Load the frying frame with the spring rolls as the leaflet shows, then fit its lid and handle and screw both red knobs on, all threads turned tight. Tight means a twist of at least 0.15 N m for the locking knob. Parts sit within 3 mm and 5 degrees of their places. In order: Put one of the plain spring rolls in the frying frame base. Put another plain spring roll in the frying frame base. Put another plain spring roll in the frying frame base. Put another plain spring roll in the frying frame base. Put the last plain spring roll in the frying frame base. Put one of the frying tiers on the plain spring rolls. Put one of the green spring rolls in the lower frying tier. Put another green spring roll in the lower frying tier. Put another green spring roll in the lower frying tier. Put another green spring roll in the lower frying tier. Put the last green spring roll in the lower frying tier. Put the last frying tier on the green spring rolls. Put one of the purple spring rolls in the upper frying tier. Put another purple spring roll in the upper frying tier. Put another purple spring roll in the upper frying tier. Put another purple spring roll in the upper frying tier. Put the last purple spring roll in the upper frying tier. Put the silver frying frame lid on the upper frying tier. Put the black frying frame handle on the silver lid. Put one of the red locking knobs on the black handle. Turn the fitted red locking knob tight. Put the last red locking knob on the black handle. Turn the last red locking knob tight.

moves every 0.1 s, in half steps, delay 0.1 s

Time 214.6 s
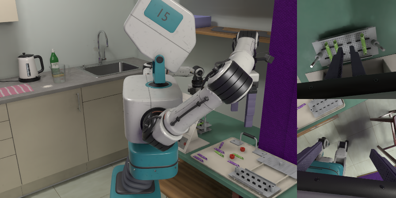C520 R578606493500600500505500400128e547552426 L571681687501600500549500413018e500605663

L581504433500540500500
Re500500500 L578506428500540500500e568494488
L572504424500542500500e566492485
L568504419500540500500
L560506413497540499500
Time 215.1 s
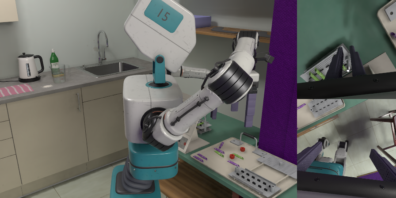C520 R578606493500600500505500400128e547552426 L593682668500600501512501401018e519604661

L554504409497540499500
L547504407500540500500
L540506405500540500500
L535506400499540498500
L525504397499540498500e543498477
